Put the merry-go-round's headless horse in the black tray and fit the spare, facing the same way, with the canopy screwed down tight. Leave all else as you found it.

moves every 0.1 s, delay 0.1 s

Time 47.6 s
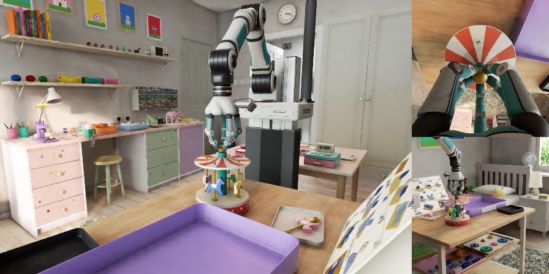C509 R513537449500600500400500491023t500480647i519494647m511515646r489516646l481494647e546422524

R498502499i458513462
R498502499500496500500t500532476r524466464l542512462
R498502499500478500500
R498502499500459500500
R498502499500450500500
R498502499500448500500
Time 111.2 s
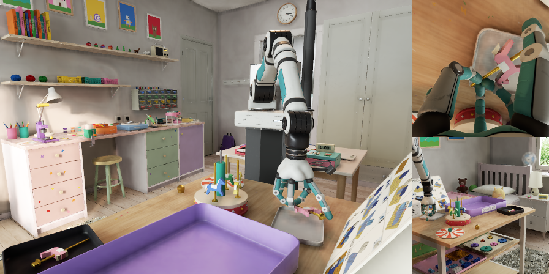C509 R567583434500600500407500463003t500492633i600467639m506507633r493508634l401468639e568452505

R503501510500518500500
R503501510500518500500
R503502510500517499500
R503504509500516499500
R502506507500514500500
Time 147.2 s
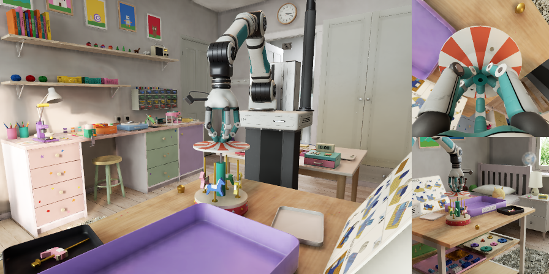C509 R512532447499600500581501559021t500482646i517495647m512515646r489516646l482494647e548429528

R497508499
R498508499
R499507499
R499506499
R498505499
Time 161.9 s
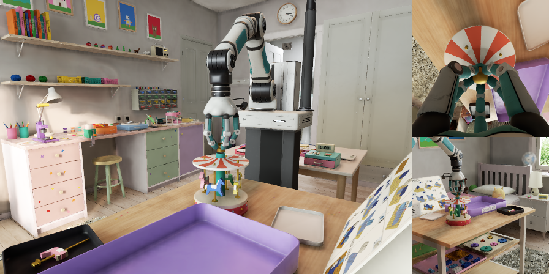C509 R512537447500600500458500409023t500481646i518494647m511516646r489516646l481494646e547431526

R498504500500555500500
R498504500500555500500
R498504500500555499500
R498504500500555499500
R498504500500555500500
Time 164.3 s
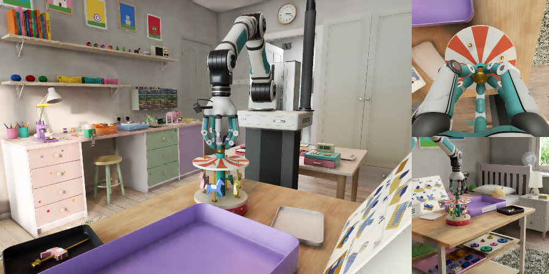C509 R512538447500600500518500598027t500478646i521493647m513517647r487518646l479493647e547431526

R498501499500449500500t500490500r495507500l492497500
R499501499500447500500t500495501i506498500
R498501499500448500500i502499501m501502500r499502500
R498501499500448500500t500501500
R498501499500447500500t500501500
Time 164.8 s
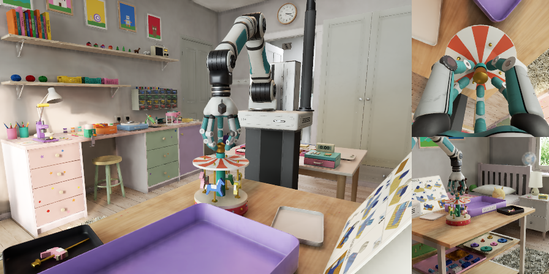C509 R512538447500600500436500577046t500468647i530490647m518525647r482525647l470490647e547431526

R498502499500447500500
R499502499500448500500
R499501499500448500500
R498501498500447500500
R498501498500447500500
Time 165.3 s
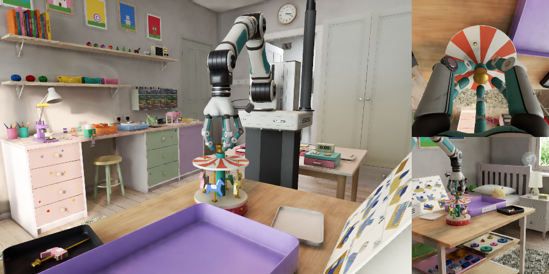C509 R512538447500600500400500490046t500469647i530490647m518525646r482525646l470490647e547430526

R498502499501448500500
R498502499501448500500
R499502499500447499500
R499501499500447499500
R498501499500448500500
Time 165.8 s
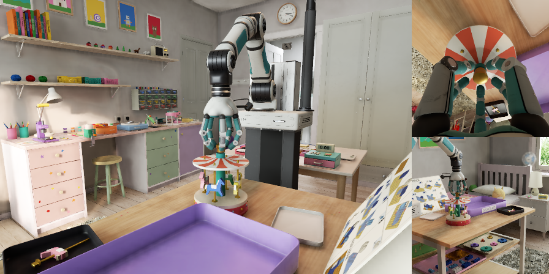C509 R512538447500600500452500412046t500469647i530490647m518525646r482525646l470490647e547431526

R498501499500448500500
R498502499500447500500
R498501499500447500500
R498501499500448500500
R499501499500448500500
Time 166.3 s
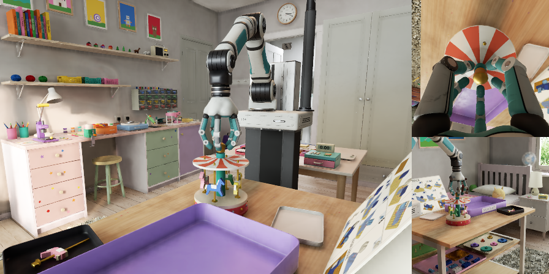C509 R512538447500600500546500411046t500469647i530490647m518525646r482525646l470490647e547431526

R499502499500447500500
R498502499500447500500
R498501499500448500500
R498501499500448500500
R499501499500447500500
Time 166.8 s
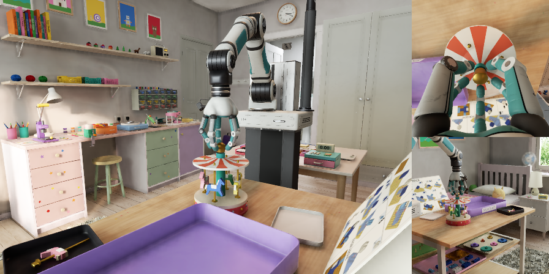C509 R512538447500600500599500488046t500469647i530490647m518525646r482525646l470490647e547431526

R499502499500447500500
R498501499500448500500
R498501499500451500500
R498501499500469500500
hold
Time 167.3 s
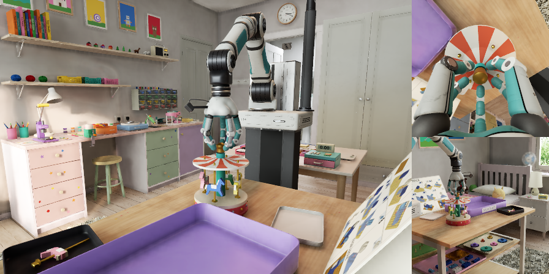C509 R512538447500600500567500574046t500469647i530490647m518525646r482525646l470490647e547431526

R498502499500498499500
hold
hold
R499501499t500502500i497501500m499499500r501499500l502501500
Rt500505500i494502500m497496500r503496500l505502500
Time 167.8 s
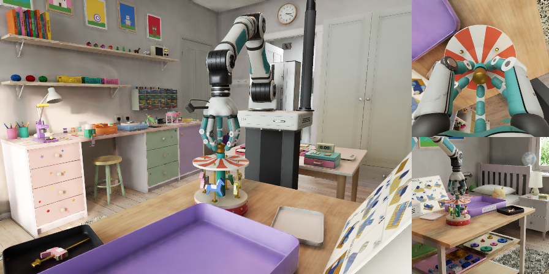C509 R512538447500600500559500581046t500469647i530490647m518525646r482525646l470490647e547431526

Rt500505500l505502500
Rt500505500i494502500m497496500r503496500l505502500
Rt500505500i494502500m497496500r503496500l505502500
Rt500505500i494502500m497496500r503496500l505502500
Rt500505500i494502500m497496500r503496500l506502500
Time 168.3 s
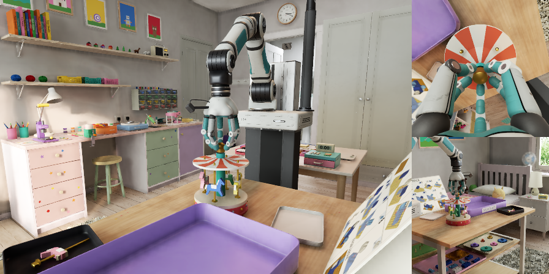C509 R512538447500600500559500581033t500476647i522493647m515520647r486520647l476492647e547431526

Rt500501500i498501499m497496500r503496500l506502500
Rm497496500r503496500l501500500
Rt500508497i488504495m495493496r505493496l510503495
R498502499t500521488i471509482m485479483r515479483l527508482
Rt500531479i459513466m477469468r523468468l539513467
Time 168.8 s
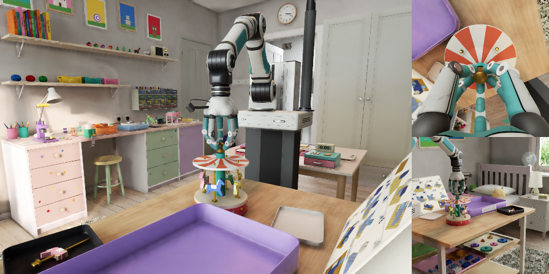C509 R512538447500600500559500581024t500479647i519494648m512516647r489516647l481494647e547431526

Rt500533475i456514460m476466463r525466463l542514461
Rt500532476m476466464l542513462
R498501499500504500500i457513461r524466464
R498502499500522500500t500531477
R498502499500541500500
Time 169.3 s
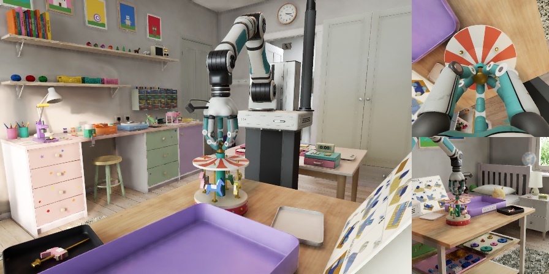C509 R512538447500600500564500577022t500481646i518495647m511516646r489516646l482494646e547431526

R498502499500551500500
R498502499500553500500
R498502499500552500500
R498502499500552500500
R498502499500553500500
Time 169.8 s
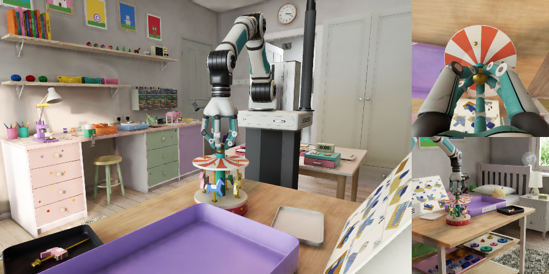C509 R512538447500600500600500495022t500481646i518495647m511516646r489516646l482494646e547431526

R498502499500553499500
R498502499500553499500
R498502499500553500500
R498502499500552500500
R498502499500552500500
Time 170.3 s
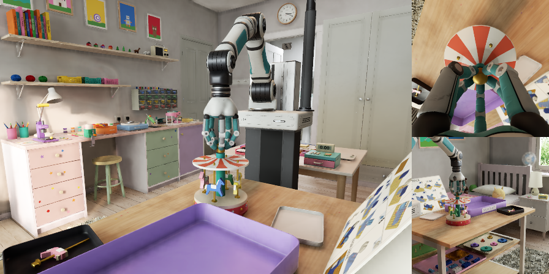C509 R512538447500600500552500414022t500481646i518495647m511516646r489516646l482494646e547431526

R498502499500553500500
R498502499500553499500
R498502499500553499500
R498502499500553500500
R498502499500552500500
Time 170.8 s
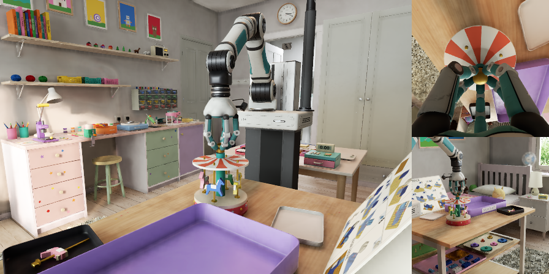C509 R512538447500600500458500409022t500481646i518495647m511516646r489515646l482494646e547431526

R498502499500552500500
R498502499500553500500
R498502499500553500500
R498502499500553500500
R498502499500552500500
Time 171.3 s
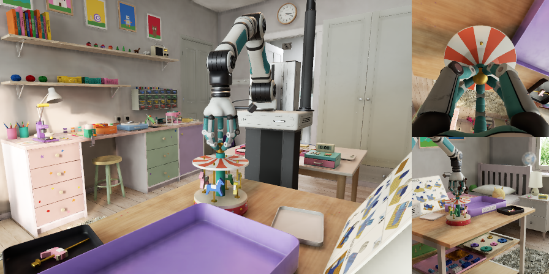C509 R512538447500600500401500484022t500481646i518495647m511516646r489515646l482494646e547431526

R499502499500552500500
R499502499500553500500
R499502499500553500500
R499502499500553500500i457512461m477466464r525466463
R498502499500553500500
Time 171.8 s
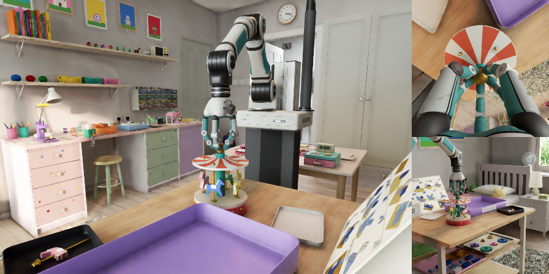C509 R512538447500600500431500572022t500481646i518495647m511516646r489516646l482494646e547431526

R498502499500552500500
R499502499500552500500
R499502499500549500500
R499502499500531500500
R498502499500512500500
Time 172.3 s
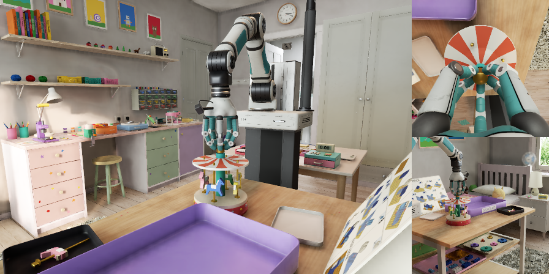C509 R512538447500600500516500599022t500481646i518494647m511515646r489516646l482494646e547431526

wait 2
R499501499t500524484i465509473m482472475r520472474l534510474
R499500499t500509495i486504493m493489493r508489493l513504493
Rt500499500i499500500m499500500r500500501l500501500
Ri500500499m500501500r500501500l499500500
Ri500500499r500500499
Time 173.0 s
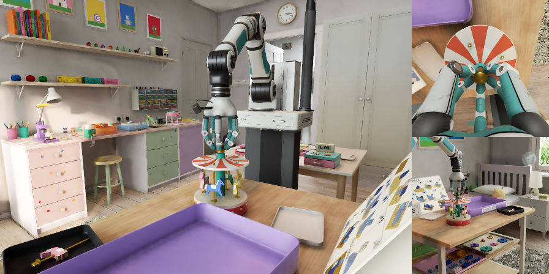C509 R512538447500600500520500598025t500479647i520494648m512517647r488517647l480494647e547431526

R498501499500496500500t500500499i500500499m500500499r500500499l500500499
R498501499500478500500t500498499i501500499m501501499r499502499l498500499
R498501499500459500500t500493499i507498499m504505499r496505499l493498499
R498501499500450499500t500490500i511496499m506508500r494508500l490497500
R498501499500448499500t500493501i508497500l493497501
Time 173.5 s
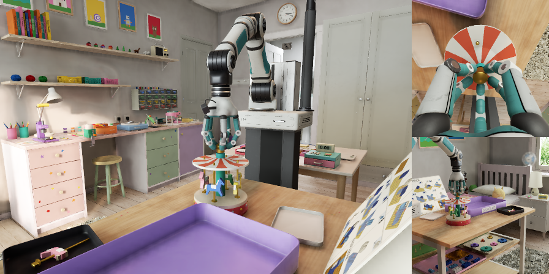C509 R512538447500600500480500598034t500474646i524493646m514520646r486520646l476493646e547431526

R498501499500447500500t500497501m503504501r497504501
R498502499500447500500i500500501
R499502499500447500500
R498501499500448500500
R498501499500448500500
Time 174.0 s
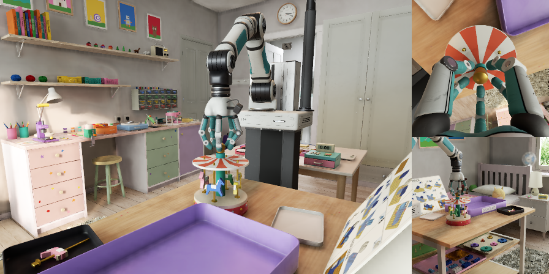C509 R512538447500600500407500538046t500469647i530490647m518525646r482525646l471490647e547431526

R498501499500447500500
R499502499500447500500
R499501498500448500500
R498501498501448500500
R498501499501447500500
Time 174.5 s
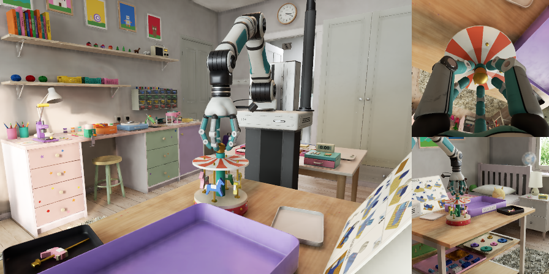C509 R512538447500600500416499445046t500469647i529491647m518525646r482525647l471490647e547431526

R498502499500447499500
R498502499500448499500
R498501499500448500500
R499501499500447500500
R499501499500447500500
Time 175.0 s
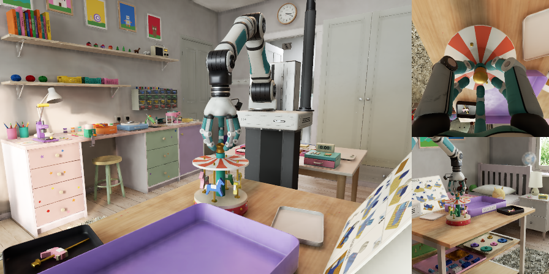C509 R512538447500600500499500400046t500469647i529491647m518525646r482525647l471490647e547431526

R498502499500447500500
R498502499500448500500
R498501499500448500500
R498501499500447500500
R498501499500447500500
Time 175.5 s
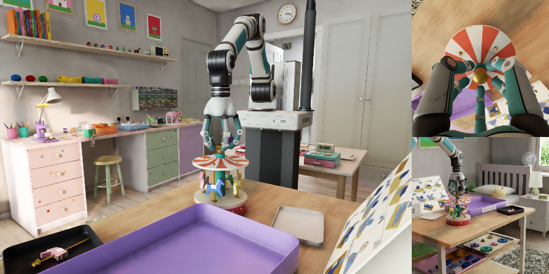C509 R512538447500600500582500443046t500469647i529491647m518525646r482525647l471490647e547431526

R499502499500448500500
R499501499500448500500
R499501499500447500500
R498501499500447500500
R498502499500448500500
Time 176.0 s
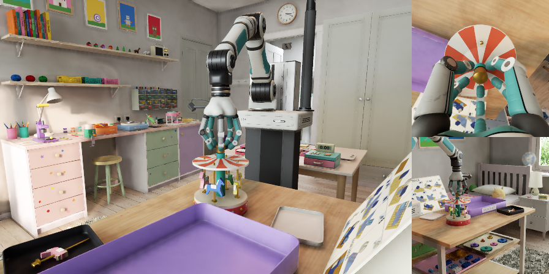C509 R512538447500600500593500536046t500469647i529491647m518525646r482525647l471490647e547431526

R498502499500451500500
R498501499500469500500
R498501499500489500500
hold
hold
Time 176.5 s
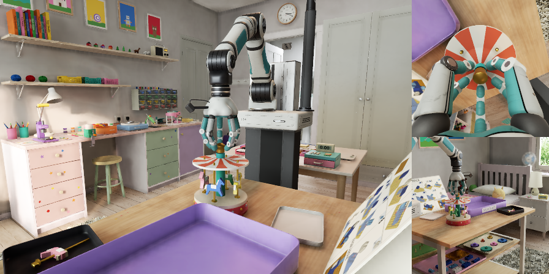C509 R512538447500600500559500580046t500469647i529491647m518525646r482525647l471490647e547431526

Rt500504500i496501500m498497500r502497500l504501500
Rt500505500i494502500m497496500r503496500l505502500
Rt500505500i494502500m497496500r503496500l506502500
Rt500505500i494502499m497496500r503496500l506502499
Rt500505500i494502499m497496500r503496500l506502499
Rt500505500i494502500m497496500r503496500l505502500
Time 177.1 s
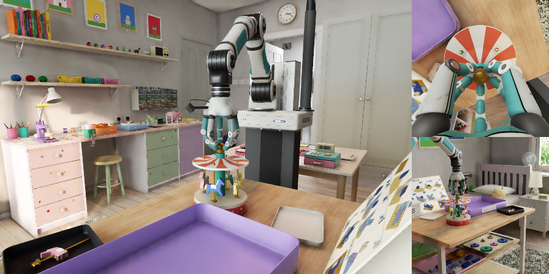C509 R512538447500600500560500580034t500476647i522493647m515521647r485521647l477493647e547431526

Rt500505500m497496500r503496500l504502500
Rt500505500i500500499m497496500r503496500l499500500
Rt500500499i500500499m498498500r500499500
Rt500513493i480506489m490485490r511485490l519506490
Rt500525484i465511476m480473476r520472476l534511476
Rt500533476i458514462m475465462r526465462l542514463
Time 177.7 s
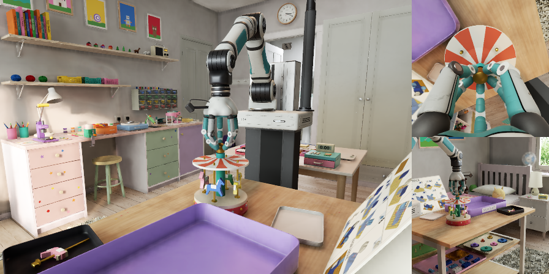C509 R512538447500600500560500580024t500480647i519494646m512516647r488517647l480494646e547431526

R499502499m476466463
R499502499t500531477i459513463m476466464l541512464
R499503499500511499500r524465464
R498503499500532499500
R498503499500547500500
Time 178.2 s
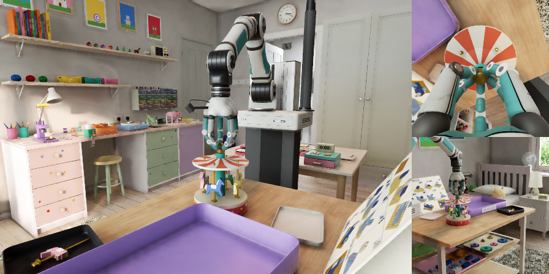C509 R512538447500600500564500576022t500482646i517495646m511516646r489516646l482495646e547431526

R499503499500552500500
R499503499500553500500
R498503499500553499500
R498503499500553499500
R498503499500554500500
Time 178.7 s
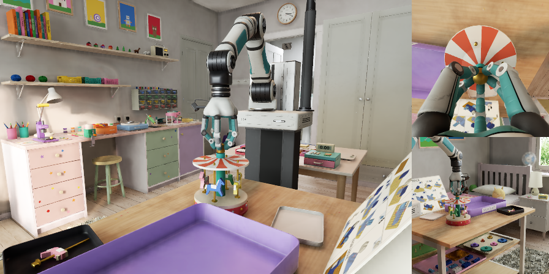C509 R512538447500600500600500495022t500482646i517495646m511516646r489516646l482495646e547431526

R498503498500554500500
R498503498500553500500
R498503498500553499500
R498503499500553499500
R498503499500553500500
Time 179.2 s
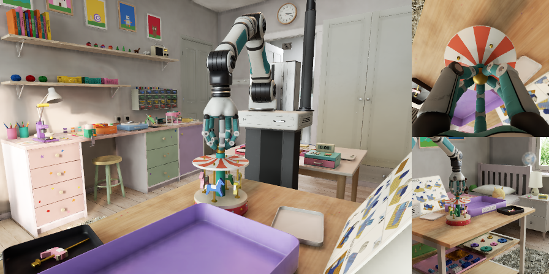C509 R512538447500600500552500415022t500482646i517495646m511516646r489516646l482495646e547431526

R498503499500553500500
R498503499500553500500
R498503499500553500500
R497503499500553500500
R497503499500554500500
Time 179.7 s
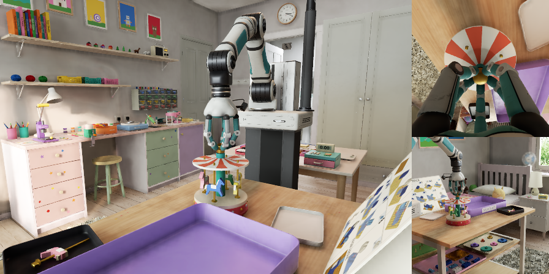C509 R512538447500600500459500409022t500482646i517495646m511516646r489516646l482495646e547431526

R497503499500554500500
R498503499500553500500i459513464l541511464
R498503500500553500500
R498503500500553500500
R498503500500553500500
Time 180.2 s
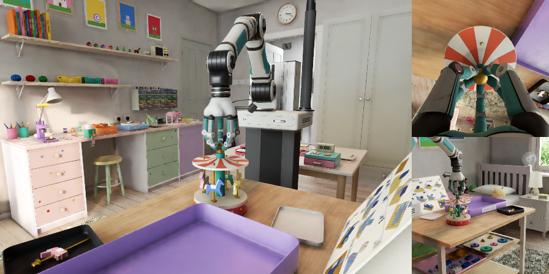C509 R512538447500600500401500483022t500482646i517495646m511516646r489516646l482495646e547431526

R498503500500553500500
R498503500500553500500
R498503500500553500500
R498503500500554499500
R498503500501554499500
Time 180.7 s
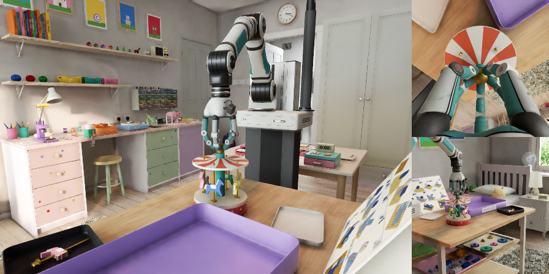C509 R512538447500600499430500572022t500482646i517495646m511516646r489516646l482495646e547431526

R499503499501553500500
R499503499501553500500
R499503499500542500500
R498503499500521500500
hold
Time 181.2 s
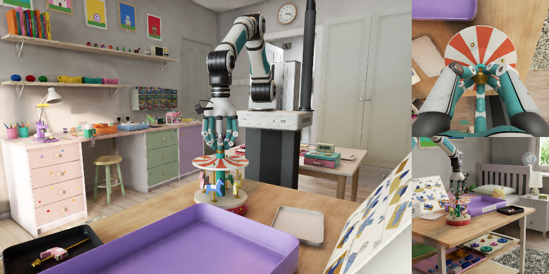C509 R512538447500600500515500599022t500482646i517495646m511516646r489516646l482495646e547431526

hold
R499502499t500524484i467511476m480472475r520472475l534508475
R499501499t500509496i488504494m492489494r508489494l513503494
Rt500499500i499500500m499500500r500500501l500500501
Ri500500499m500500499r499500500l499500500
Rt500500499i500500499m500500499r500500499
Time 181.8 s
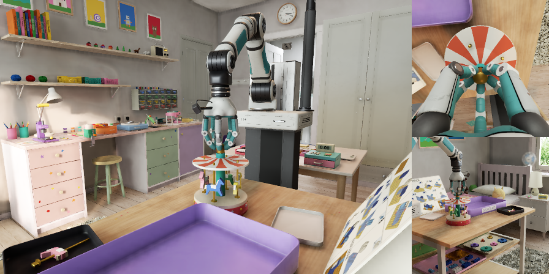C509 R512538447500600500520500598024t500480647i519494647m512517647r488517647l481494647e547431526

R498502499500496500500t500500499i500500499m500500499r500500499l500500499
R498502499500478500500t500498499i502500499m501502499r499502499l498499499
R498502499500459500500t500493500i507498500m504505500r496505500l494498500
R498501499500450500500t500490500i511496500m506508500r493509500l490497500
R498501499500448499500i508497500m505506500r495506500l492497500
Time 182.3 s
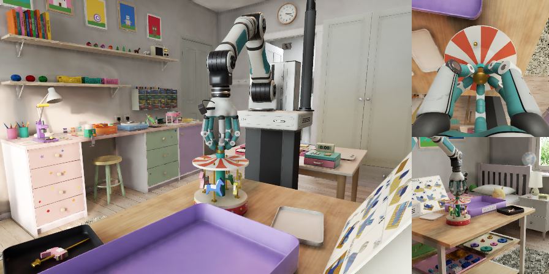C509 R512538447500600500489500599031t500476646i522494646m514519646r486520646l478493646e547431526

R498501499500447499500i504498500m502503500l496498500
R498502499500447500500t500499501
R499501499500447500500m500500501
R499501499500448500500
R498501499500448500500i500500501
